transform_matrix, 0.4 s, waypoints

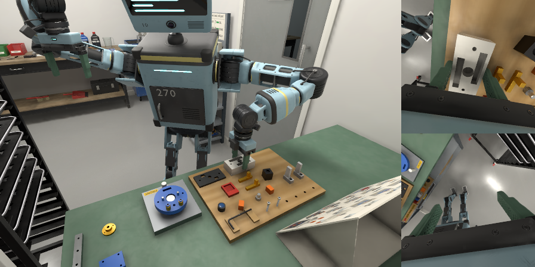R 410 -257 410, 0 0 -100, 0 -100 0, 110. L 323 323 52, 0 0 -100, 79 62 0, 59. Base. Camera 1008 296 603, -83 -16 -53, -19 98 0
right matrix: 1.000 0.000 0.003 0.410 0.000 -1.000 0.001 -0.257 0.003 -0.001 -1.000 0.410; gripper: 0.110
left matrix: -0.615 0.788 0.003 0.323 0.788 0.615 0.004 0.323 0.001 0.004 -1.000 0.052; gripper: 0.059
base: 0.000 0.000 0.000

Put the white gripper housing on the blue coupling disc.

left matrix: -0.615 0.788 0.003 0.323 0.788 0.615 0.004 0.323 0.001 0.005 -1.000 0.056; gripper: 0.048
